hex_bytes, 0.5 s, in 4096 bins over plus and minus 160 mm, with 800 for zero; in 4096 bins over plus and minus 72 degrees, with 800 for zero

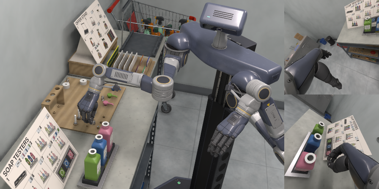R -172 1098 1342, 0 100 1, -48 1 -88, 1, tips 15 38 124, 24 54 126, 6 53 125, -10 42 58, -22 41 52. L 352 906 1008, 0 100 0, 80 0 60, 96, tips 15 12 123, 21 -106 124, 4 -106 125, -13 -107 122, -28 -104 102. Base. Camera 1286, 4 57 82, 100 -6 0

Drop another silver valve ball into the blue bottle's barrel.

BF9AC06CA7FE80384EFFF800800800800800800800800800800800800800800800800800800800800800000800800800800800800800800800800800800800800800800800800
